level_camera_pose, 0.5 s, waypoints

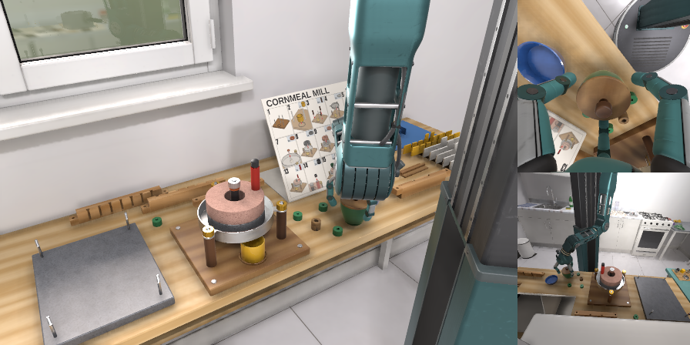R 239 596 872, 0 100 0, -67 0 -74, 94, tips 0 -55 153, 48 28 153, -48 27 152. Base. Camera 633, -1 50 87, 100 2 0
R560649468500600500433500426094t500500500i500500500m500500500 B500500500

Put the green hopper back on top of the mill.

R560649468500600500433500426078t500509500i493496500m508495500
